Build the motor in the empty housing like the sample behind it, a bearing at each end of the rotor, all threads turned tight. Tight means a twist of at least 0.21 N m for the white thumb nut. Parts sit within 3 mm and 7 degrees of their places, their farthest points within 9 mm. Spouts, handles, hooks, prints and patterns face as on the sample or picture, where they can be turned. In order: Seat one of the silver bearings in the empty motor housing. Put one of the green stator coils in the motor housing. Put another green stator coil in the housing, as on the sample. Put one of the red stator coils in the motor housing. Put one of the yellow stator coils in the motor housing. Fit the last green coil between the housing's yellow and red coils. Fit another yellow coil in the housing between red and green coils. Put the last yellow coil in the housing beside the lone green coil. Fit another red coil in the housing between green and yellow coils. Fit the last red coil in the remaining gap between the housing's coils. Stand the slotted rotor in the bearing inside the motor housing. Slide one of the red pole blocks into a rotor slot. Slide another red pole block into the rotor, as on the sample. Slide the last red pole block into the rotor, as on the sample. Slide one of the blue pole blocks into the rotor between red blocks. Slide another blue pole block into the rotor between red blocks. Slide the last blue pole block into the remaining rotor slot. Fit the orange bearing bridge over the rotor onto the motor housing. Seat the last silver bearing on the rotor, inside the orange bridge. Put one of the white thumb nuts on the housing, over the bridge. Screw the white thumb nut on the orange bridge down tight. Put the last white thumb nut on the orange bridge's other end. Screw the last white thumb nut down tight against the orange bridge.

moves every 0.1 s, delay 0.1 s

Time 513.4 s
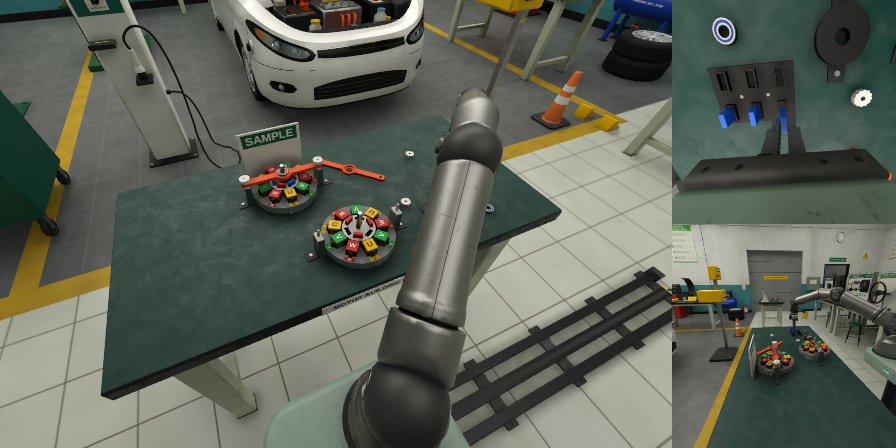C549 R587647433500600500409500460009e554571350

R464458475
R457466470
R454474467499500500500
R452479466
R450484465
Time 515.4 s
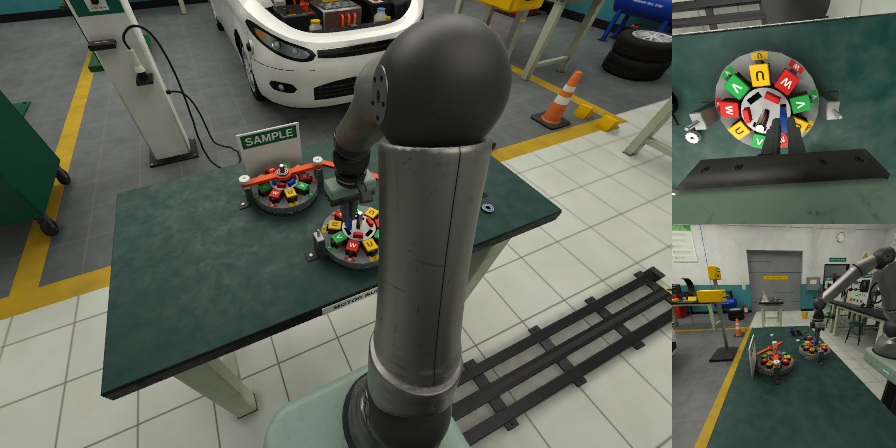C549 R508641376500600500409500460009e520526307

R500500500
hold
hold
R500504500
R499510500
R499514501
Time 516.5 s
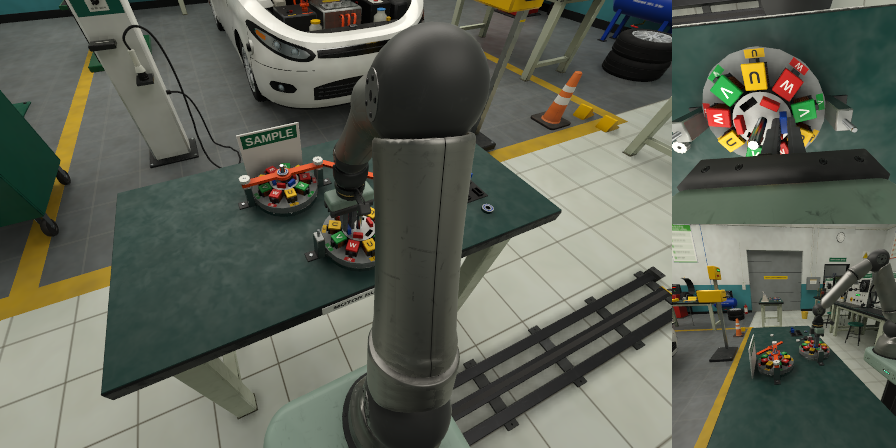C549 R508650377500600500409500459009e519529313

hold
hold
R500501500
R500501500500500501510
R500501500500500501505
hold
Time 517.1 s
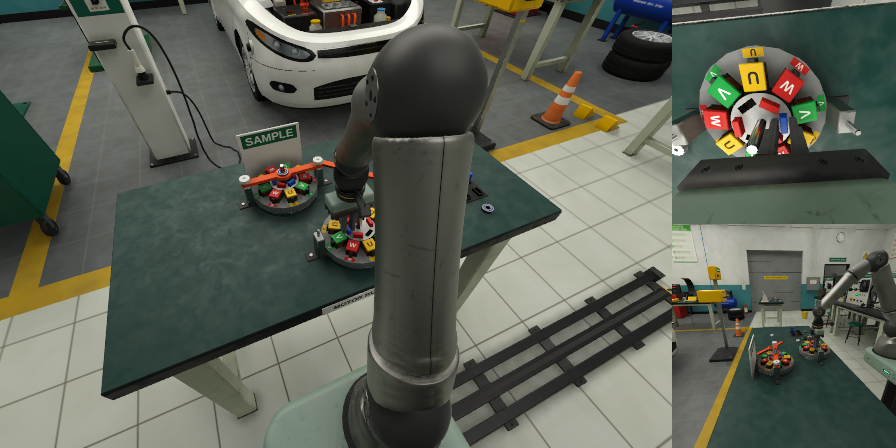C549 R508651377499600500409499459019e519529313

hold
R500499500
hold
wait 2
R500499500
R500492500
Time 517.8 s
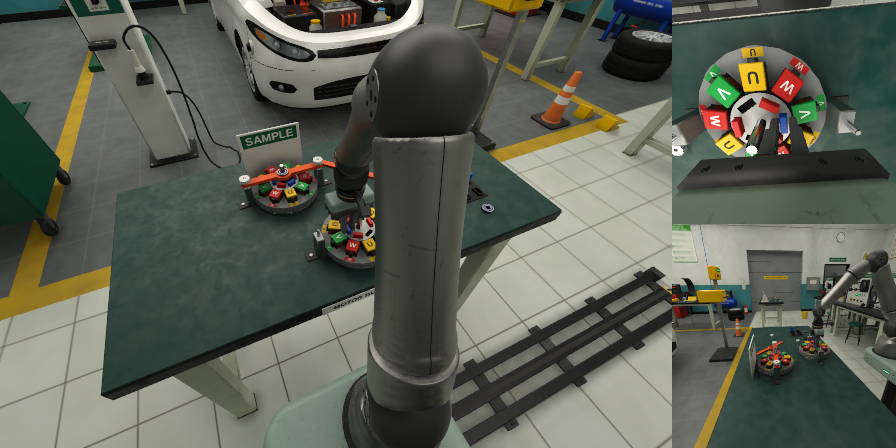C549 R508651377499600500409499459014e519529313

R500483500
R500470500
R503459502
R514457509501500500500
R527462518501501500500
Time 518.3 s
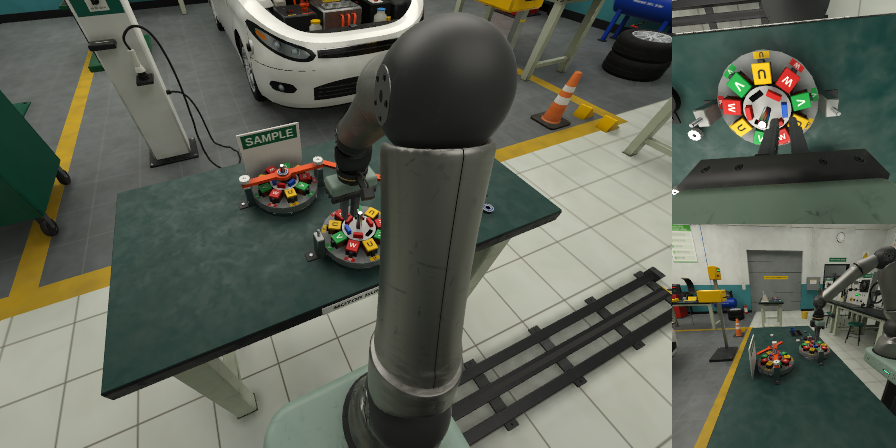C549 R509636378499600500409499459014e520525306

R540471527501501501500
R547479532502500501504
R551487534503500501500
R552492535503500501500
R553496535503500501500
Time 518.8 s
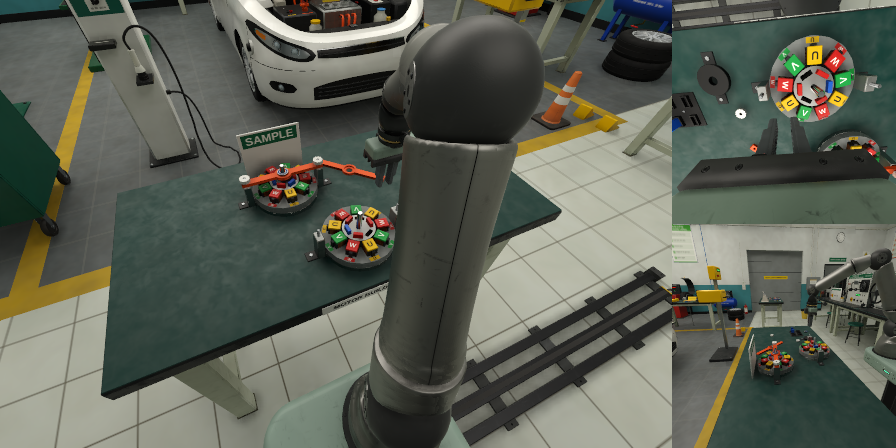C549 R533623394497600504408499460018e526526308

R553499535503500500505
R553503535503501500500e525519529
R553506536503501501500
R553509535503500501500
R551511534503500501505
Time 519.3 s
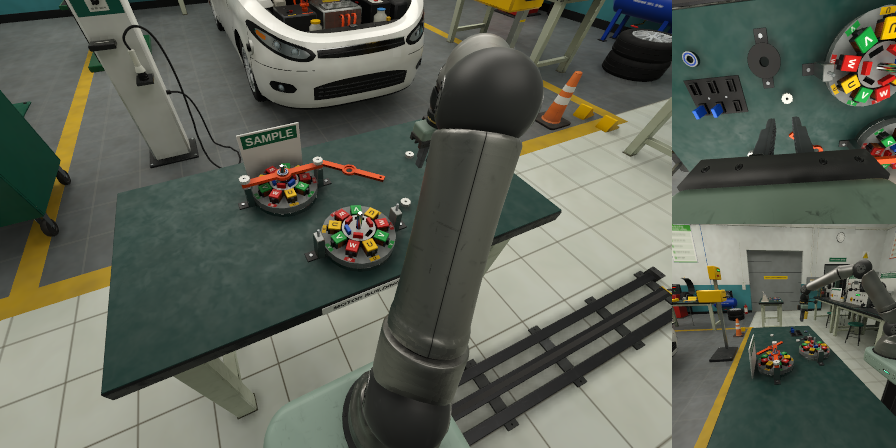C549 R562624413495599509408499461023e539536324

R550515534503500501500
R550520534503501501500
R548527532503501500500
R544533530503500500500
R534538524503500500500
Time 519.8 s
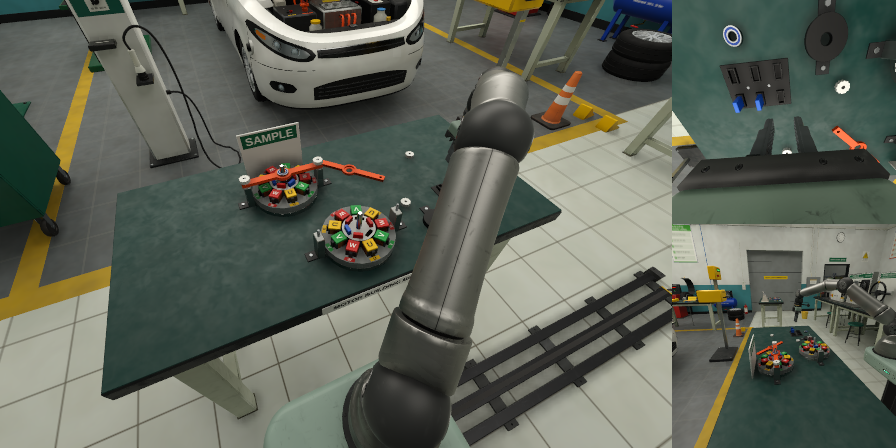C549 R590635432494599514408500461028e555558341

R525541518
R513533510
R505522504501500500500
R500509501
hold
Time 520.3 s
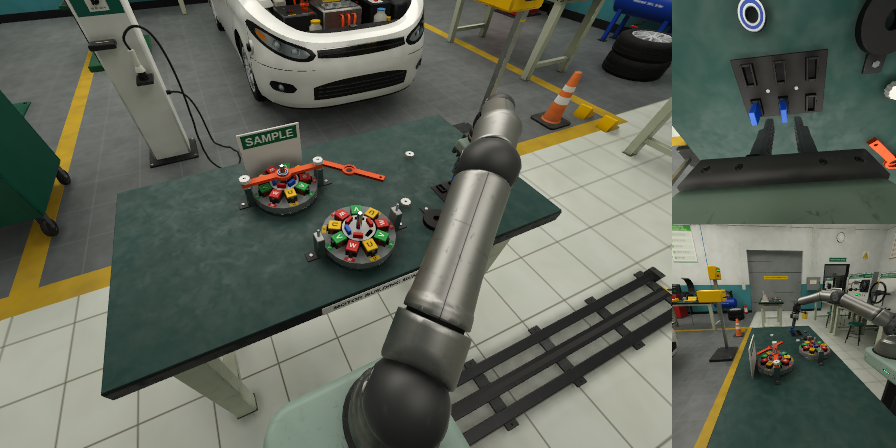C549 R599652438493599516408500461028e564578349

hold
hold
R500505501500499500500
R500509501
R500511500500499500500
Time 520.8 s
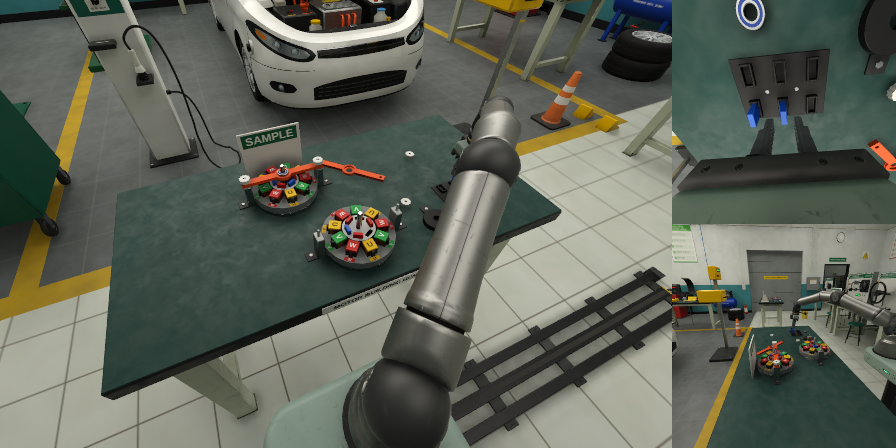C549 R599654438493599516408500460028e564578349

R500510500
R500507500
R500503500500500500472
hold
R500501500
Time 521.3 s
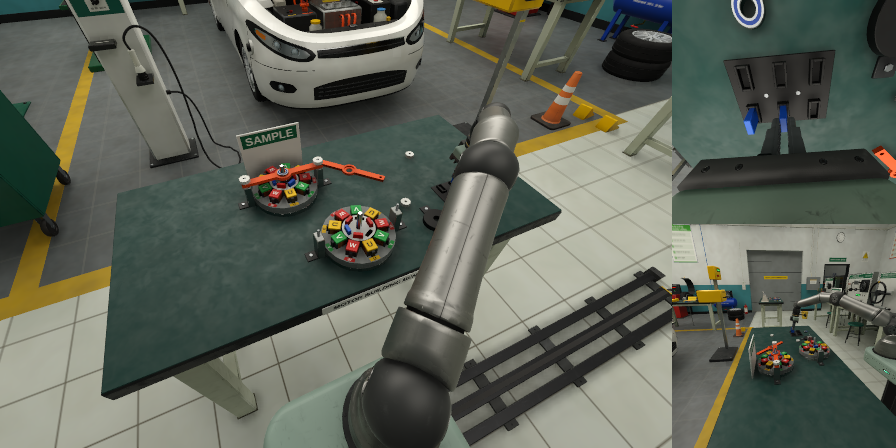C549 R599657438493598516409500460009e564580350

hold
R500499500
R500493500
R499484500
R495473497500498500500
R488466493500496500500
R472466483499490500500
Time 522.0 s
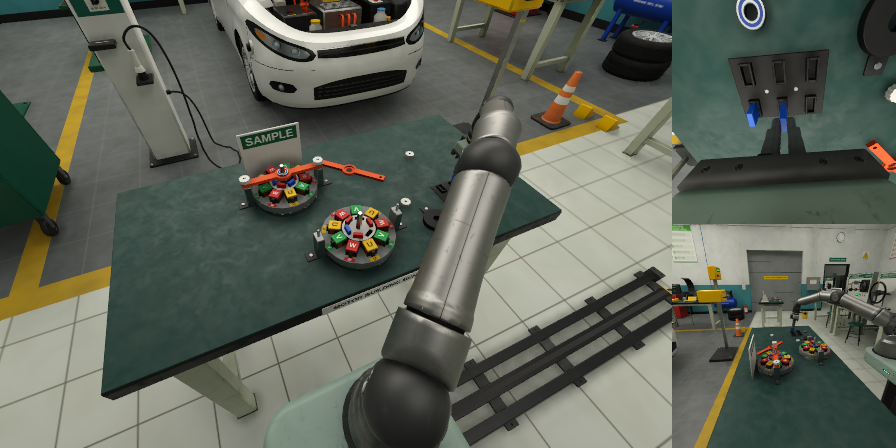C549 R598651438493599516409500458009e563576348

R456470474499484499500
R448476469499481499500
R445482466499480500500
R444488466498479500500
R443490465499479500500
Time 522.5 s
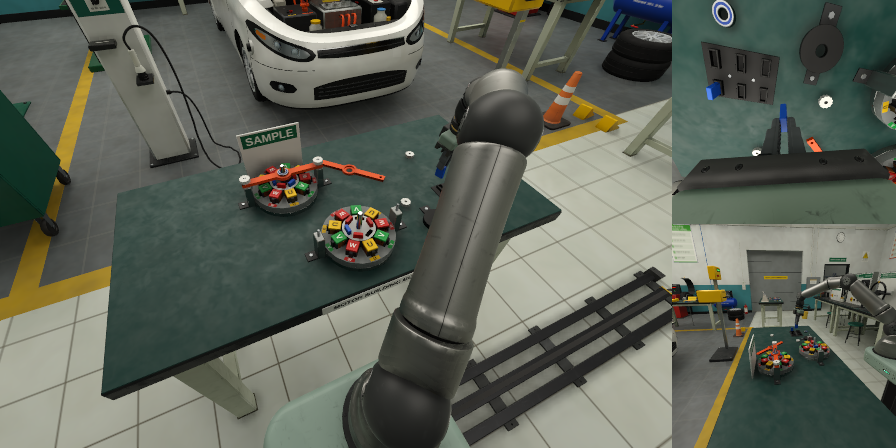C549 R575636424490599513425501434009e552550335

R443493465499479500500
R442495465499479501500
R442498466499479501500
R443500466500479501500
R443503466500479501500
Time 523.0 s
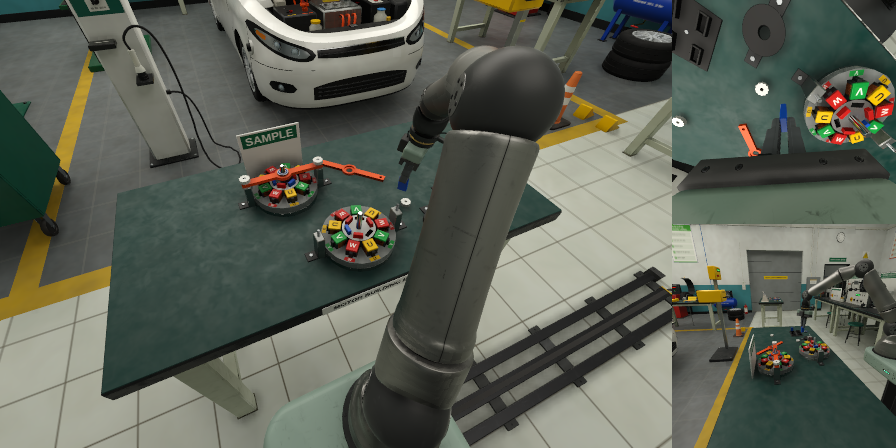C549 R543633404486599507457500410009e541534320

R446506468500481501500
R456511474500484502500
R469515481500489502500
R484517491500494501500
R495516497
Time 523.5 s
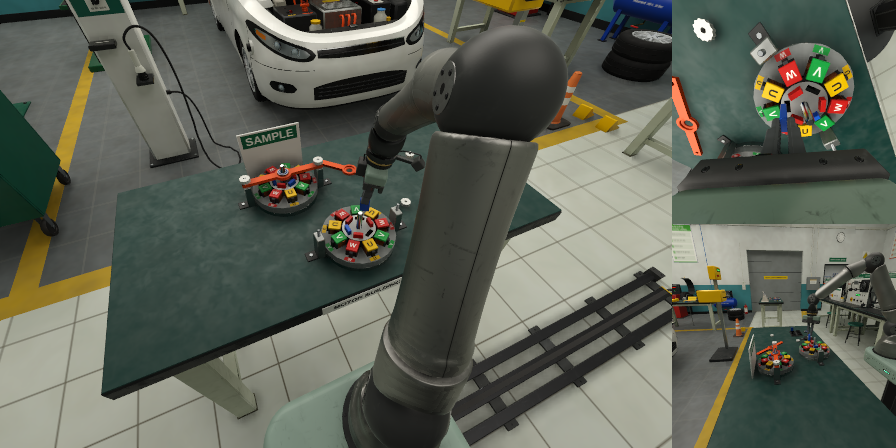C549 R518638389483598502488500401009e534529313

R500510500
hold
hold
hold
R500505500
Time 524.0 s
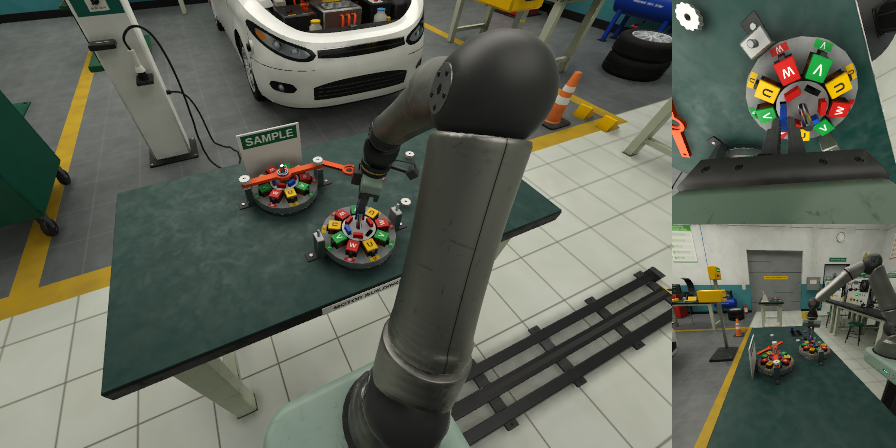C549 R516642388482598502490500401009e534530315

R499511500
R499514501
R500515500
R500516500
R500514500
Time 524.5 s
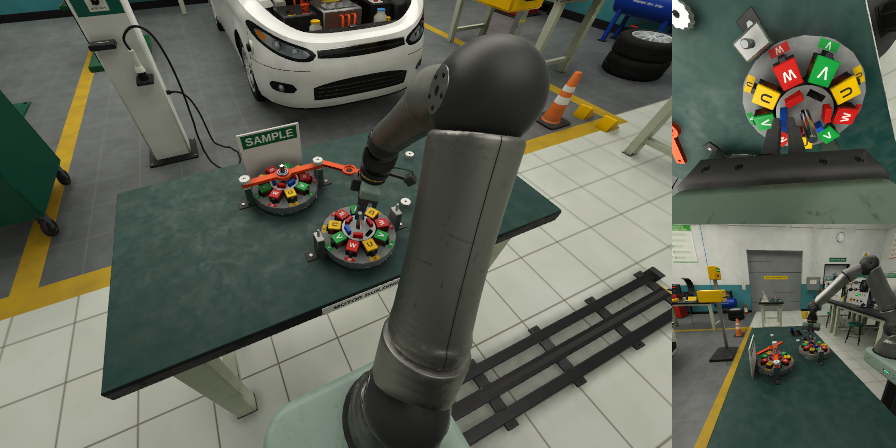C549 R516648388482598502489500401009e535532318

R500509500
hold
hold
hold
R500501500500500500510
R500500500500500500505
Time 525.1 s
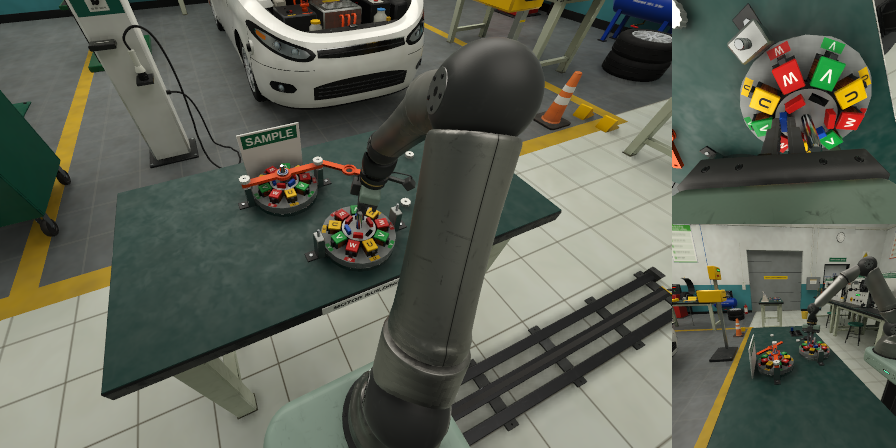C549 R516651388482598502489500401014e535533320

R500499500
R500492500501501500500
R502484501500503500500
R510475505499512500500
R518470512498523501500
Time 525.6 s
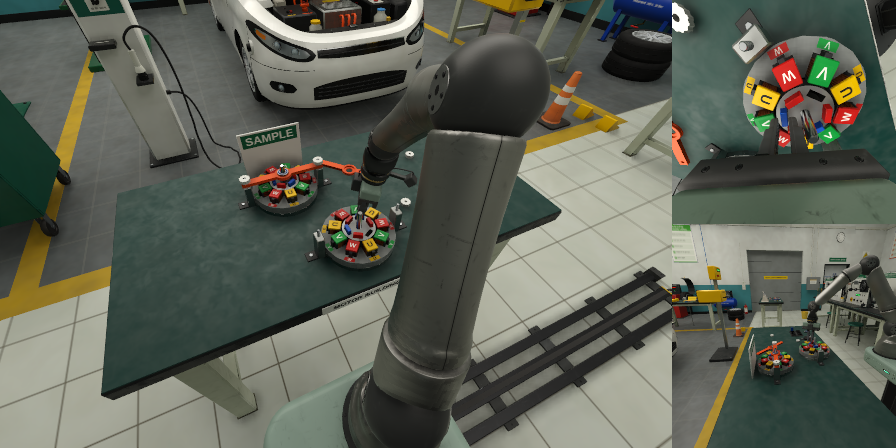C549 R517646389483598503485500401014e535532318

R524474515497531502500
R528481516497535502500
R529487517497536502500
R529489516497537503503
R529492517497537504500
